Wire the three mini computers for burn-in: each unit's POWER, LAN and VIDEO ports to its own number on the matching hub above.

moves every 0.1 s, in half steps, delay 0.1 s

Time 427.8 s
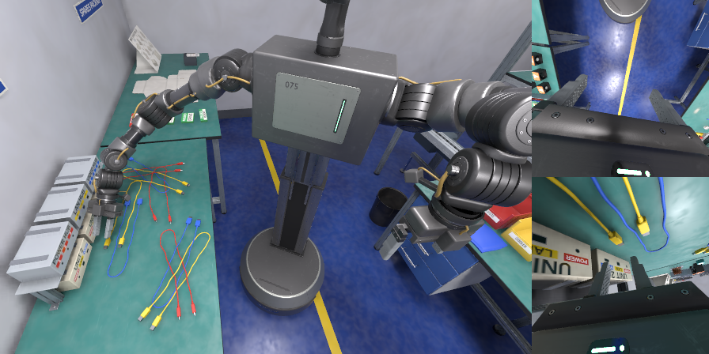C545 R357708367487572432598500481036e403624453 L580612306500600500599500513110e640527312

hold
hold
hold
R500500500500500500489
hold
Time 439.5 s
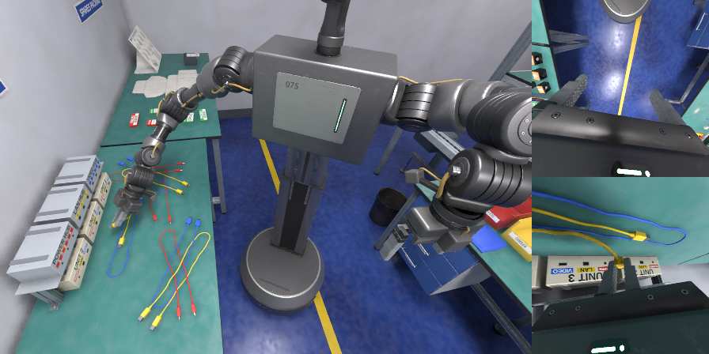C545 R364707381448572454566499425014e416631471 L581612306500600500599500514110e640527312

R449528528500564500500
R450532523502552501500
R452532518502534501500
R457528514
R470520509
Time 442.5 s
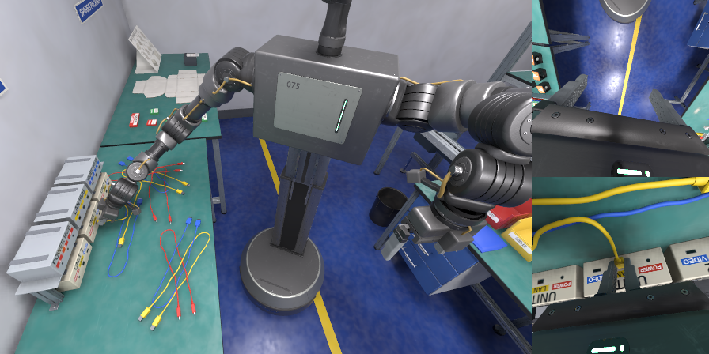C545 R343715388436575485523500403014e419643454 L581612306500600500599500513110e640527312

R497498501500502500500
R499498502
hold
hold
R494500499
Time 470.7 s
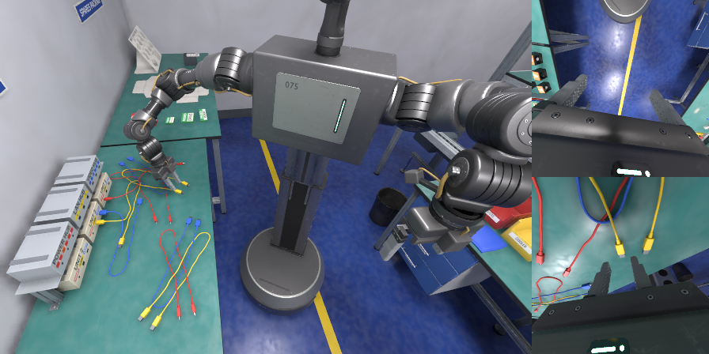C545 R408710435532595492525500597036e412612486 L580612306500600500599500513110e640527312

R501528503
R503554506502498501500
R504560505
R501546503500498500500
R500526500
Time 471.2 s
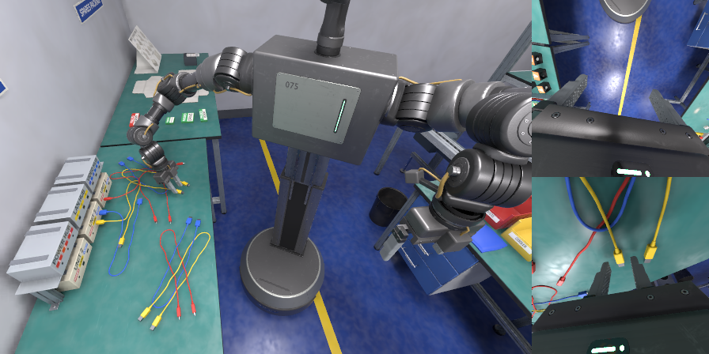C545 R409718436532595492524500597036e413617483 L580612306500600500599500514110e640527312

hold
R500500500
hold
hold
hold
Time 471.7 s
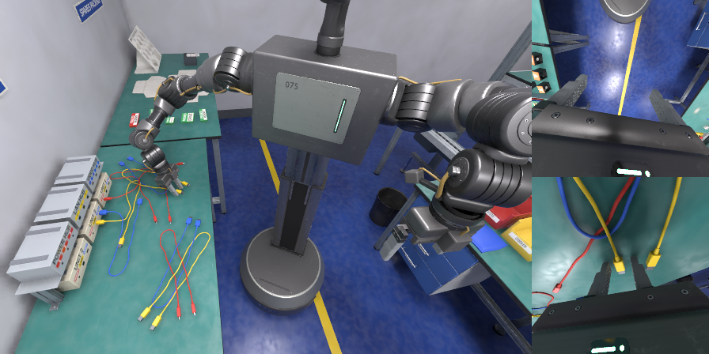C545 R409721436532594492524500597036e414619482 L580612306500600500599500514110e640527312

R500500500500500500464
hold
hold
hold
hold
hold
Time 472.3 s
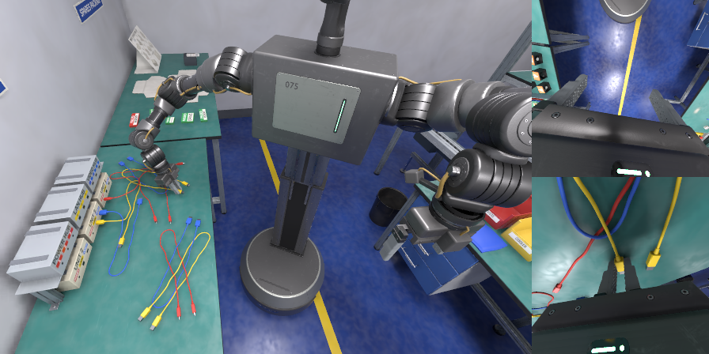C545 R409721436532595492524500597014e414619482 L580612306500600500599500514110e640527312

R500498500
R500484500
R498468499500502500500
R488458498500516500500
R473456495500534500500
R458458494500556500500
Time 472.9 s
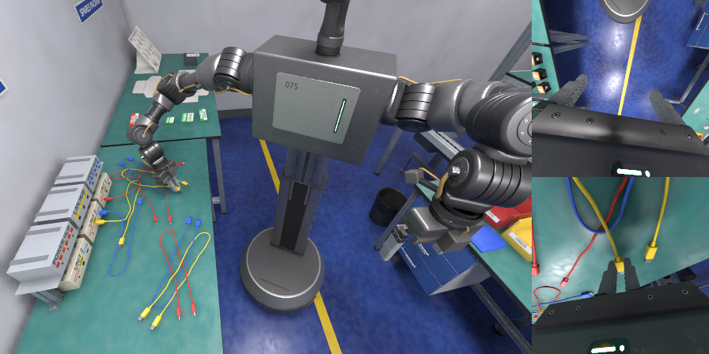C545 R407715436531595490530500595014e413616484 L580612306500600500599500514110e640527312

R450464492500568500500e524500528
R443474493500576500500
R439484491500578500500
R435490491500578500500
R433494490500578500500
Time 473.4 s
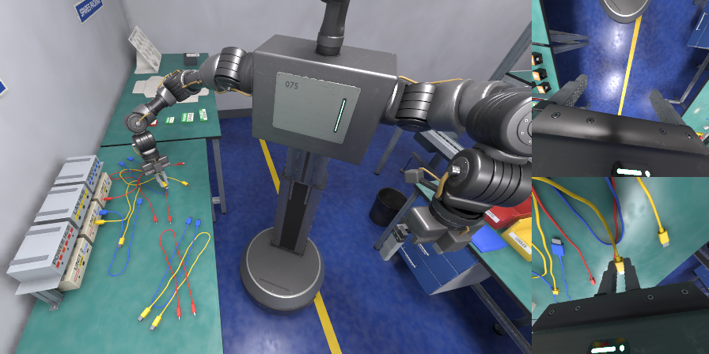C545 R394708434520595475579500562014e418615490 L580612306500600500599500514110e640527312

R432496492500578500500
R431498494500578500500
R432500496502578501500
R429500494501580503500
R430500495501578503500
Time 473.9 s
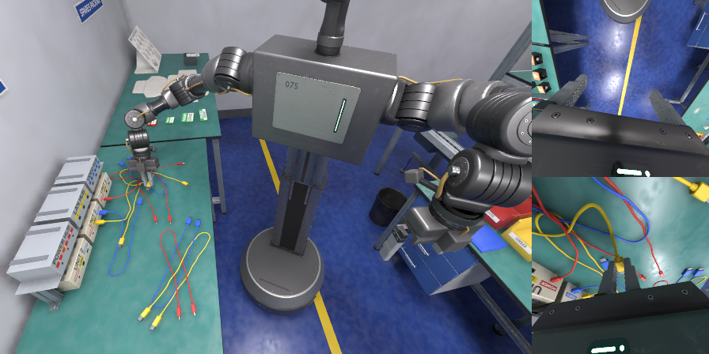C545 R376707433498595468600500493014e423622490 L580612306500600500599500514110e640527312

R429502497499578502500
R431504498500578500500
R430506500500578500500
R431508498500578500500
R434510502502580501500
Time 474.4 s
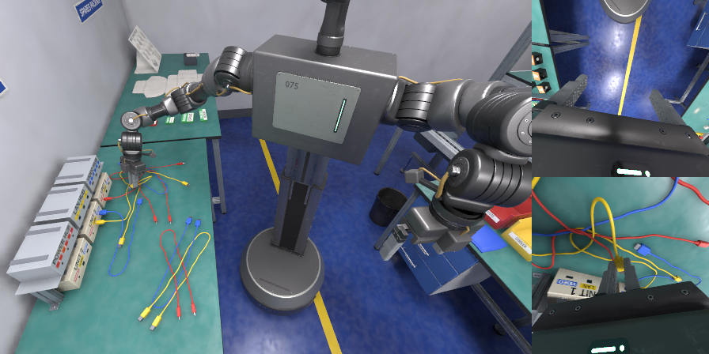C545 R360708432480595474579500438014e423628485 L580612306500600500599500514110e640527312

R436516501502580501500
R438520502502576501500
R442526499500562500500
R446526499500546500500
R453524500501526503500
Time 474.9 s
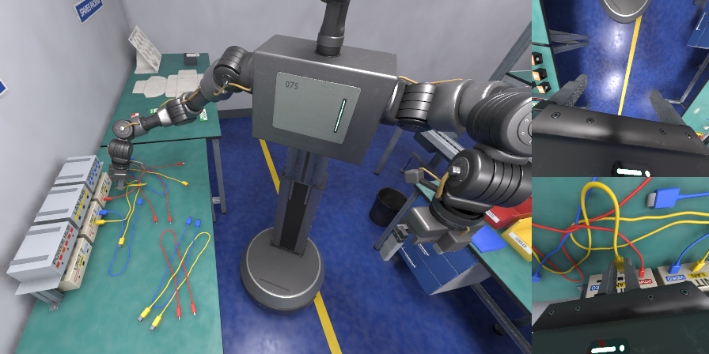C545 R344714432469595491526499403014e419635469 L580612306500600500599500514110e640527312

R464520499
R479512501
hold
R500500500500500500500
hold
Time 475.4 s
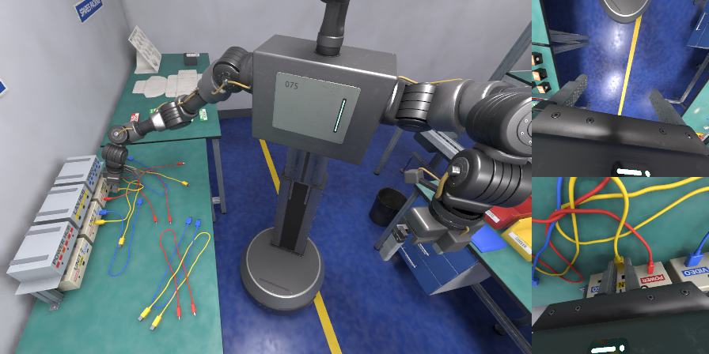C545 R339716432468594493521500402014e416635465 L580612306500600500599500514110e640527312

R500500500
hold
R498498499498500504500
R495498497496500512500
R492498498497500514500
R490498497
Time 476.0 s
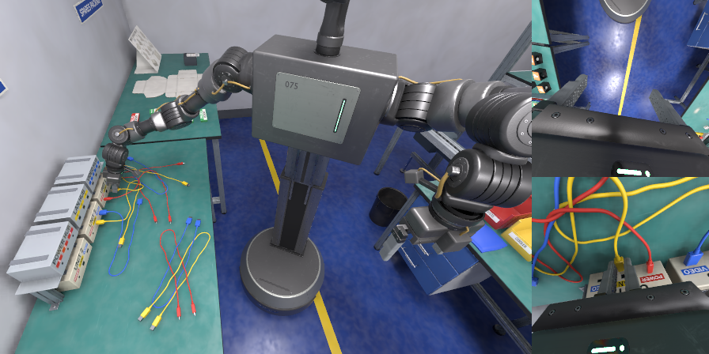C545 R338716432465594492521500402014e417636466 L580612306500600500599500514110e640527312

R488498498
R484500496
R480500494
R476500494
R474498493499500502500
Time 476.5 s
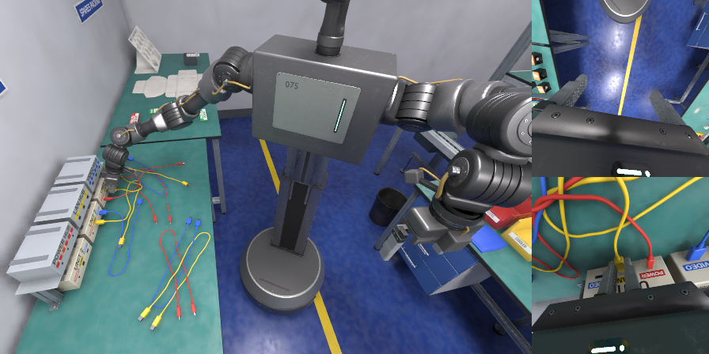C545 R335716431462592492521500402014e417636465 L580612306500600500599500514110e640527312

R471496494500500504500
R473496495499500506500
hold
R489496499
R500496500499500502500
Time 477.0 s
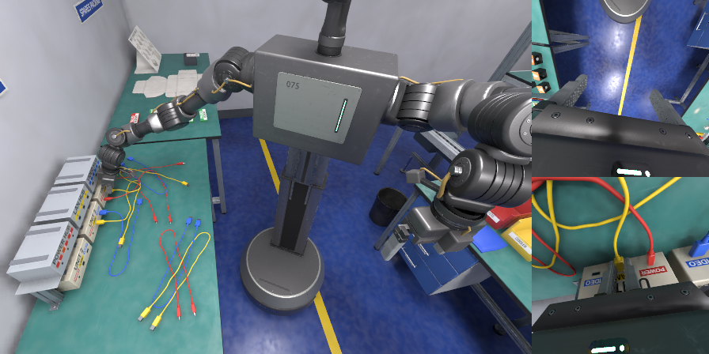C545 R332717431462592492522500402014e414635462 L581612306500600500599500513110e640527312

R506496501
R508496502500500500500
hold
hold
hold
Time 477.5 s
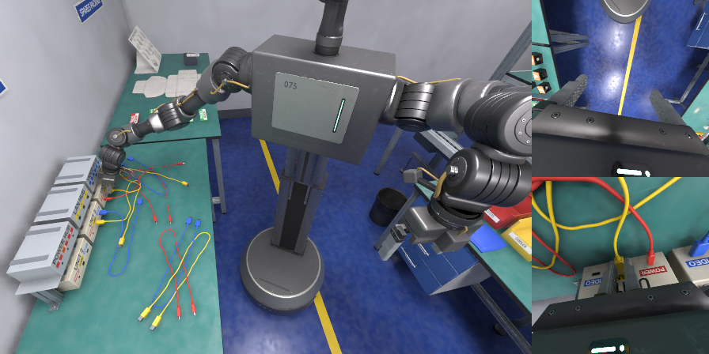C545 R332717431461592492522500402014e415635463 L580612306500600500599500514110e640527312

R506496501500500500522
hold
R506496501
hold
R501500498
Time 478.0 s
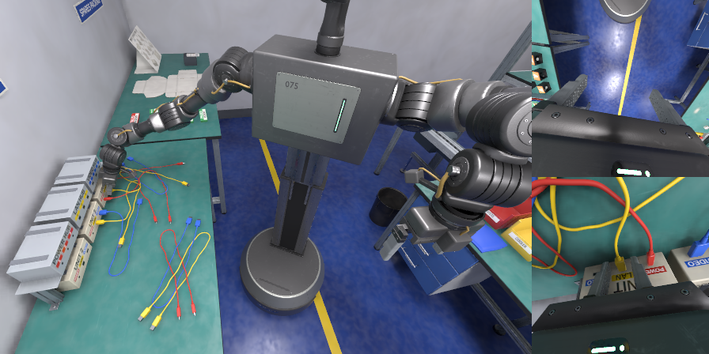C545 R333716431461592492521500402036e416635464 L581612306500600500599500514110e640527312

R502488501
R510474498500498500500
R529464483500492500500
R548462460500484500500
R564470438500474500500
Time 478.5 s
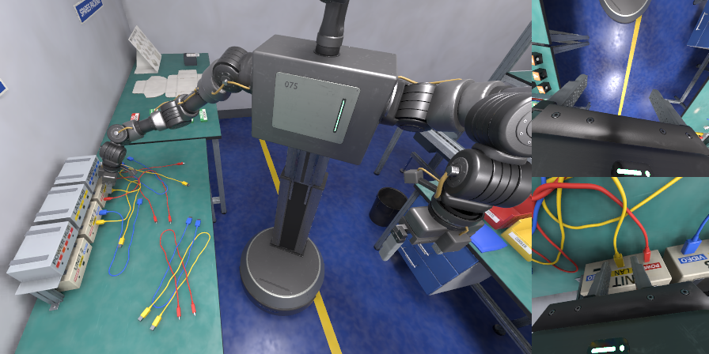C545 R337711429462592490525500403036e418635468 L580612306500600500599500513110e640527312

R571478424500468500500
R580488415500464500500
R586492407499462502500
R589496407497462501500
R593500404498462499500
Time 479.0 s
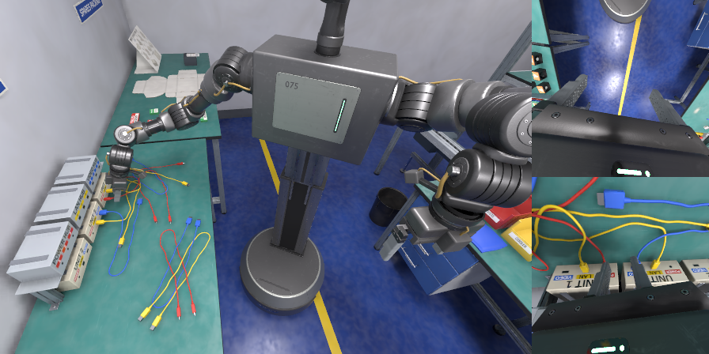C545 R355707409464591480550501414036e424640469 L580612306500600500599500514110e640527312

R595500400498462499500
R596502399497462501500
R596502399497462501500
R598502398498462499500
R596500401498462499500
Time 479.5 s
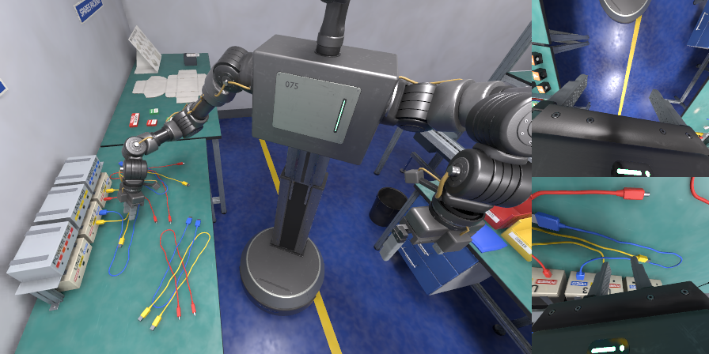C545 R376707388471591470573500431036e427645464 L580612306500600500599500514110e640527312

R597500400497462501500
R597502400497462501500
R597502400500462500500
R596502401500462500500
R596502401498462499500
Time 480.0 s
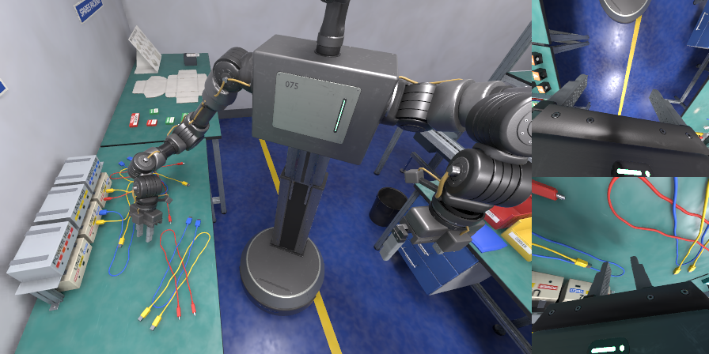C545 R399707363482590462590500457036e429651451 L580612306500600500599500513110e640527312

R596502401498464499500
R596502401498464499500
R595502403497462501500e525518416
R596502406498462499500
R593502408498462499500
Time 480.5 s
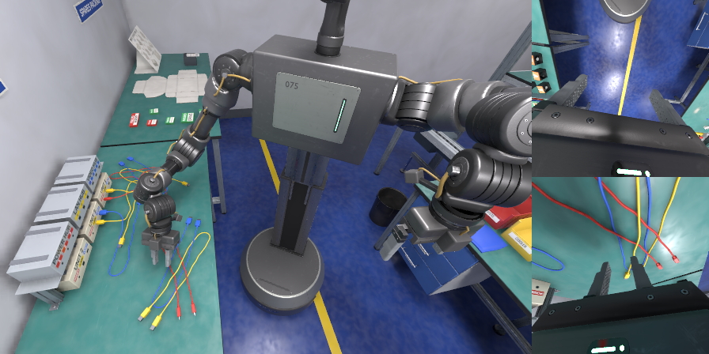C545 R423708339494590457599500488036e433656431 L580612306500600500599500514110e640527312

R588502413498464499500
R585502415498464499500
R579502422498464499500
R570504430498470499500
R557506446498478499500
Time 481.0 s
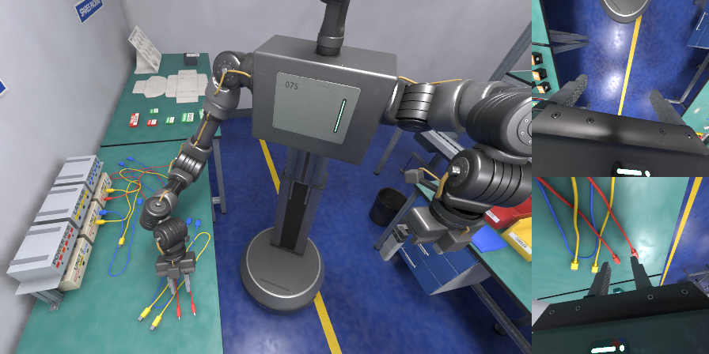C545 R444709317509590456598500519036e438656410 L580612306500600500599500514110e640527312

R534504468498488499500
hold
R500498500
hold
hold
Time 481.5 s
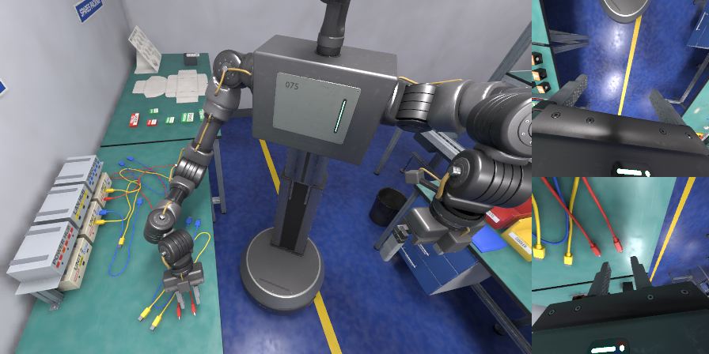C545 R452709310513589457596500529036e441655403 L580612306500600500599500513110e640527312

hold
R500530500500490500500
R500556500500480500500
R499562502
R497546501
